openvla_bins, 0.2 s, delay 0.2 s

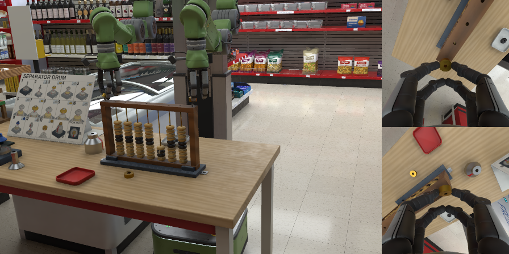R -285 -119 1457, 4 95 31, -53 -24 81, 20, tips 18 -17 147, 18 19 146, -18 6 143, -18 -6 143. L 24 -100 1310, 4 95 31, -11 -30 95, 20, tips 19 18 146, 18 -18 147, -18 -5 143, -18 6 143. Base. Camera 1372, -5 -95 -31

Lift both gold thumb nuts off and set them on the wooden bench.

130 119 132 128 127 127 12 128 128 128 128 128 128 128 128 128 128 128 128 141 136 151 129 173 143 10 128 128 128 128 128 128 128 128 128 128 128 128 128 128 128
